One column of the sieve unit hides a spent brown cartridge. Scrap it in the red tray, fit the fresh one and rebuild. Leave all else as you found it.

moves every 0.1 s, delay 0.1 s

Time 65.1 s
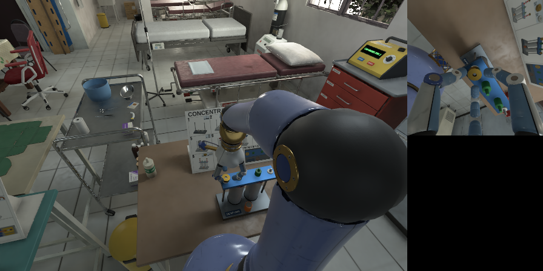C544 R521636347500600500588500547037t500474647i523514646m477513646e527531279

R501505500500535500500t500505500i497497500m504498500
Rt500505500m504498500
R499500500501500500500t500501500i497498500m504498500
R501500500501493500500t500499500i496498500m504498500
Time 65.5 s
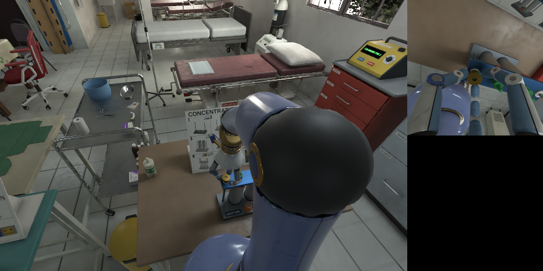C544 R521638347500600500600500507029t500478647i520511646m480511647e525531279

R501500500500473500500t500503499i498499499m503498499
R500500500500452500500t500508497i494497497m506496496
R500500500500441500500i495496497m506497497
R501500500500439500500t500507497i494495497m508497496
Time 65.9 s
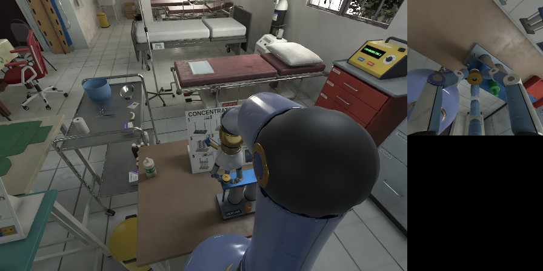C544 R521638347500600500585500552025t500479646i517511645m482509646e526531279

R500499500499439500500t500508497i492494496m509496496
R500499500499439500500t500509496i491494495m510496495
R501499500500439500500t500510496i489493495m512494495e505500501
R501499500500440501500t500511495i488492494m513494494
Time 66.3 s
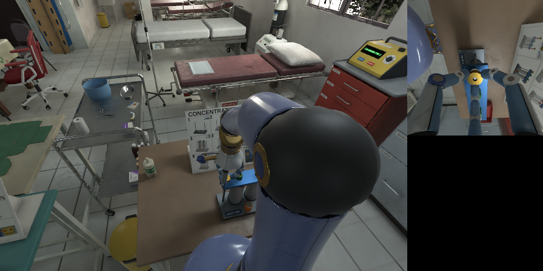C544 R521638347500600500512500599024t500480646i517510645m483510646e526531279

R501499500500439501500
R500499500500439500500
R500499500500439500500
R501499500499439500500
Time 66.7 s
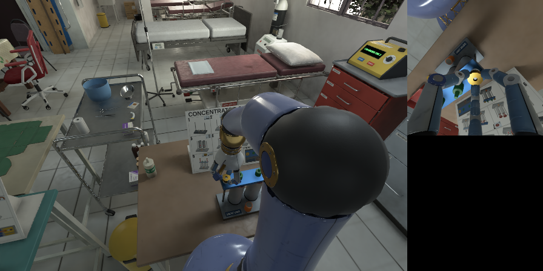C544 R521638347500600500430499572024t500480646i518510646m483510646e527531279

R501499500499439500500
R501499500500439500500e504500500
R501499500500439500500
R501499500500439500500
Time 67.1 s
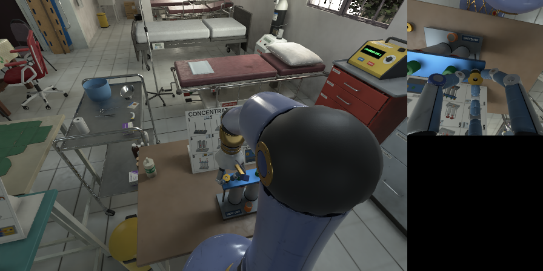C544 R521638347500600500400500490024t500481645i518511646m483511646e527531279

R500499500500438500500
R500499500500438501500
R501499500500439501500
R501499500500443500500t500507497i491493495m510495495
